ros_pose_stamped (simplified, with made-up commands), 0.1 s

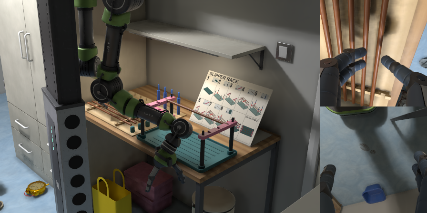R 152 -407 80, 0 0 -100, 100 0 0, 126, tips 0 -75 146, 12 74 147, -12 74 147. L 241 444 78, 19 5 -98, -95 -26 -20, 24, tips 0 21 145, 12 -20 147, -12 -20 147. Base. Camera -502 -1652 1007, 42 82 -39, 89 -45 0
right_pose: {position: {x: 0.1521, y: -0.4069, z: 0.0795}, orientation: {x: 0.708, y: 0.707, z: 0.000, w: 0.001}}
right_gripper: {position: 0.1261}
right_thumb: {thumb_x: 0.0000, thumb_y: -0.0749, thumb_z: 0.1456}
right_index: {index_x: 0.0115, index_y: 0.0737, index_z: 0.1467}
right_middle: {middle_x: -0.0115, middle_y: 0.0737, middle_z: 0.1467}
left_pose: {position: {x: 0.2408, y: 0.4442, z: 0.0783}, orientation: {x: -0.791, y: 0.604, z: -0.064, w: 0.078}}
left_gripper: {position: 0.0243}
left_thumb: {thumb_x: 0.0000, thumb_y: 0.0214, thumb_z: 0.1452}
left_index: {index_x: 0.0115, index_y: -0.0200, index_z: 0.1469}
left_middle: {middle_x: -0.0115, middle_y: -0.0201, middle_z: 0.1466}
base: {forward: 0.0000, left: 0.0000, turn_left: 0.000}

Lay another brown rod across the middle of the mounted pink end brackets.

right_pose: {position: {x: 0.1521, y: -0.4069, z: 0.0795}, orientation: {x: 0.708, y: 0.707, z: 0.000, w: 0.000}}
right_index: {index_x: 0.0115, index_y: 0.0736, index_z: 0.1468}
right_middle: {middle_x: -0.0115, middle_y: 0.0736, middle_z: 0.1468}
left_pose: {position: {x: 0.2280, y: 0.4544, z: 0.0736}, orientation: {x: -0.791, y: 0.605, z: -0.053, w: 0.073}}
left_gripper: {position: 0.0241}
left_thumb: {thumb_x: 0.0000, thumb_y: 0.0209, thumb_z: 0.1452}
left_index: {index_x: 0.0115, index_y: -0.0198, index_z: 0.1468}
left_middle: {middle_x: -0.0115, middle_y: -0.0197, middle_z: 0.1466}
